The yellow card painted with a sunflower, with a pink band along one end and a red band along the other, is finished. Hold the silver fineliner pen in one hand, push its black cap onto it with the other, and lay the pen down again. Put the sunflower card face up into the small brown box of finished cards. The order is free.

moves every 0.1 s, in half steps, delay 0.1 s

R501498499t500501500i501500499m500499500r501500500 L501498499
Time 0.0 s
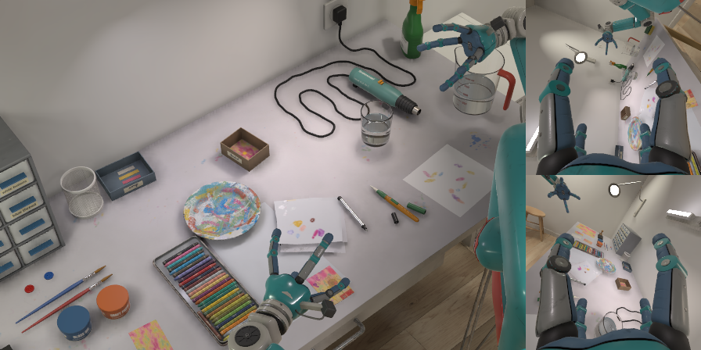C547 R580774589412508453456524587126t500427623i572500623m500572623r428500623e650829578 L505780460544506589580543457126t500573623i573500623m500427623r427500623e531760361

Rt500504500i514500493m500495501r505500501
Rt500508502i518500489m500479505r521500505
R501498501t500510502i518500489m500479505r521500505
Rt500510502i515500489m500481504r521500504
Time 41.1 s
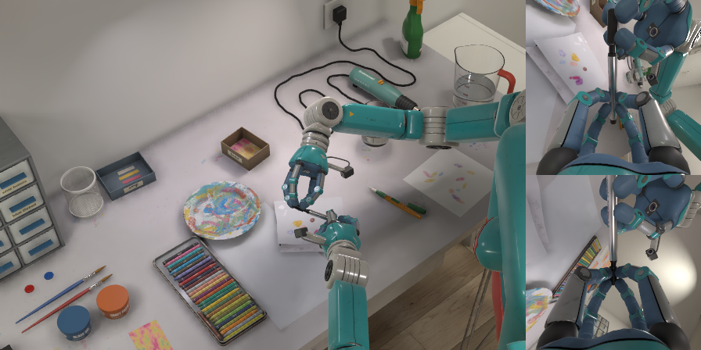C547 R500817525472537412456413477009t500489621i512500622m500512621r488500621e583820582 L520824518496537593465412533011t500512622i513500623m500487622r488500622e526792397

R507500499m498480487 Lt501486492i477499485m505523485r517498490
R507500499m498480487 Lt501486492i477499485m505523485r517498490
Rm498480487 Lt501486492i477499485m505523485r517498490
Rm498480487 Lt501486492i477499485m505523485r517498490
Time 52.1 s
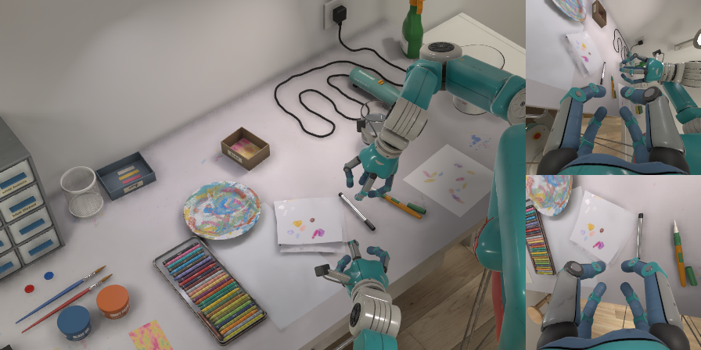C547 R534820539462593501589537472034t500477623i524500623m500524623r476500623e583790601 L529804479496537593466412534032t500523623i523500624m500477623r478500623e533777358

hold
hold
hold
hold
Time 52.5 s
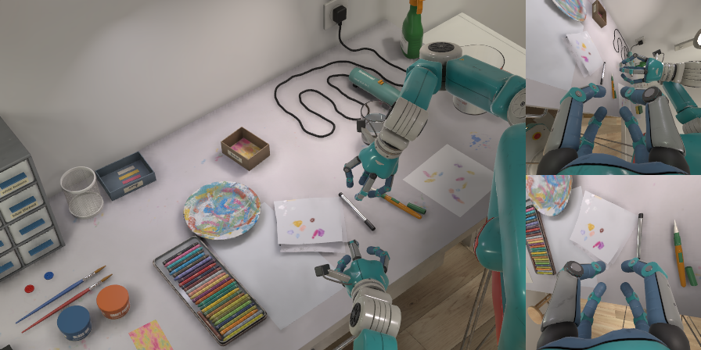C547 R534820539462593501589537472034t500477623i524500623m500524623r476500623e582790601 L529804479496537593466412534032t500523623i523500624m500477623r478500623e533777358

done
